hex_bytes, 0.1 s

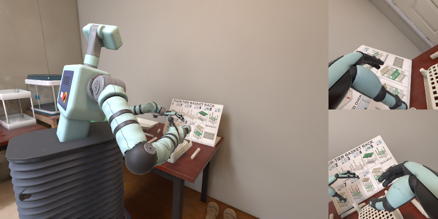R 100 324 863, -28 31 91, 95 -1 30, 36, tips 13 15 104, 20 64 105, 5 64 106. L 95 361 1074, 48 87 -4, -87 49 8, 81, tips 16 10 104, 20 -90 104, 6 -90 105. Base. Camera 1109, 0 24 97, 100 -2 0

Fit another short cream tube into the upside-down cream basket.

8008008008008008008CF80080080080080080080080080079B8687F17B67D28193C17FF7CE7FC8008277FC80083C800800800800
